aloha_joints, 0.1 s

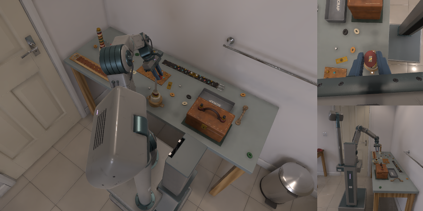R joints 18 23 -42 107 -14 68 -62, 237 -381 263, -50 -8 -86, -16 99 0, 26. Torso joints 527. Base. Camera -203 275 1118, 31 -47 -82, -81 -59 3
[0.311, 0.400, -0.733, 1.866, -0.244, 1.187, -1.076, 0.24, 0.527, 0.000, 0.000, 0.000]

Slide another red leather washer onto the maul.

[0.293, 0.415, -0.722, 1.854, -0.240, 1.192, -1.055, 0.15, 0.527, 0.000, 0.000, 0.000]
